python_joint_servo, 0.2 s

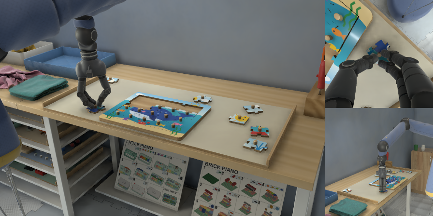R joints 103 9 -112 115 -67 4 58, 585 100 39, 0 0 -100, -71 70 0, 1, tips 0 -13 176, 15 14 178, -15 9 177. Torso joints 604. Camera -133 -891 570, 67 60 -43, 65 -76 -4
arm.servo_j([1.804, 0.162, -1.957, 2.000, -1.164, 0.066, 1.017])
arm.gripper.move(0.001)
arm.move_thumb(0.000, -0.013, 0.176)
arm.move_index(0.015, 0.014, 0.178)
arm.move_middle(-0.015, 0.009, 0.177)
torso.move(0.604)

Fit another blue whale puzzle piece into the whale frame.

arm.servo_j([1.810, 0.166, -1.950, 2.005, -1.167, 0.074, 1.019])
arm.gripper.move(0.000)
arm.move_thumb(0.000, -0.009, 0.175)
arm.move_index(0.015, 0.009, 0.177)
